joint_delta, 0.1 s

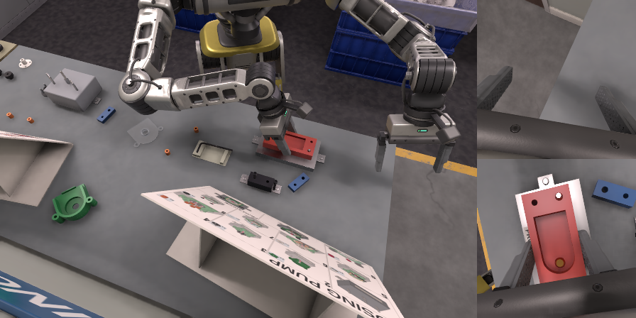R joints 73 19 -73 102 -111 80 17, 444 49 43, 20 37 -91, 88 -48 0, 55. L joints 69 40 -47 86 -126 96 12, 591 279 101, 42 4 -90, -28 -94 -18, 110. Torso joints 290. Base. Camera 838 -137 673, -50 6 -86, 16 99 -2

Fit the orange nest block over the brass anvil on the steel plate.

R493501495499492493500490 B500500500
